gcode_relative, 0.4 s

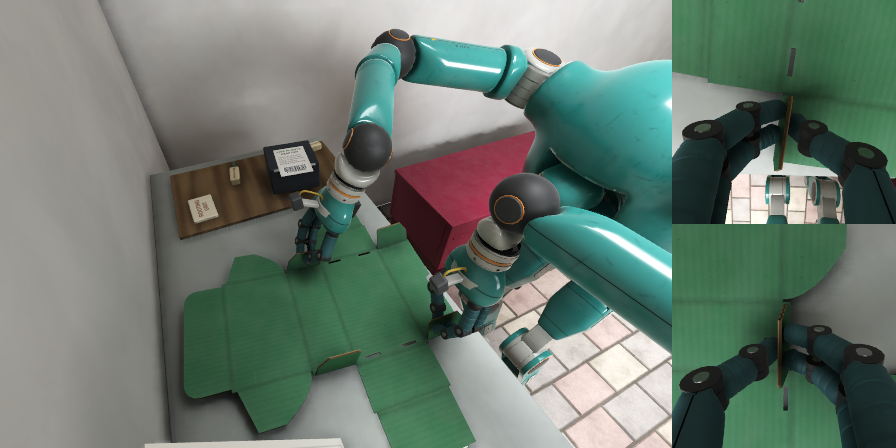R 662 -105 58, 43 -7 -90, -2 -100 6, 0, tips 0 -9 145, 12 7 146, -12 6 146. L 509 107 50, 23 1 -97, 2 -100 0, 0, tips 0 8 145, 12 -6 145, -12 -9 148. Base. Camera 768 291 530, -27 -66 -70, -92 38 0

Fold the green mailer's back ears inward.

T1 G91 G1 X-16.9 Y-0.1 Z-0.8 A0.4 B-15.9 C0.2 S0.0
T2 G91 G1 X15.0 Y0.1 Z-1.0 A-0.4 B13.5 C-0.1 S0.0
T2 M100 (index) 0.0 -0.2 1.3
T2 M100 (middle) 0.0 0.7 -1.4
